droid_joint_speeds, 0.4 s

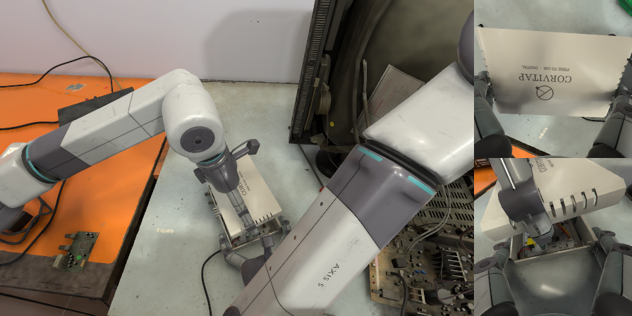R joints 126 -6 -128 134 -151 89 50, 426 13 24, 82 26 -51, 31 -95 1, 114, tips 0 -66 145, 12 64 146, -12 65 146. L joints 75 39 -62 114 -109 93 -84, 487 59 73, 9 -21 -97, -87 -50 2, 126, tips 0 95 131, 12 -93 134, -12 -93 134. Torso joints 147. Camera 224 11 537, 61 9 -78, 11 -99 -3

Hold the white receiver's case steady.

[0.00, 0.00, 0.00, 0.00, 0.00, 0.00, 0.00, 0.22, 0.000, 0.006, 0.002, 0.000, 0.000, 0.000, 0.000, -0.003, 0.000, 0.13, -0.24, 0.05, -0.89, 0.28, 0.15, -0.22, 0.00, 0.000, 0.000, 0.000, 0.000, 0.000, 0.000, 0.000, 0.000, 0.000, 0.000]
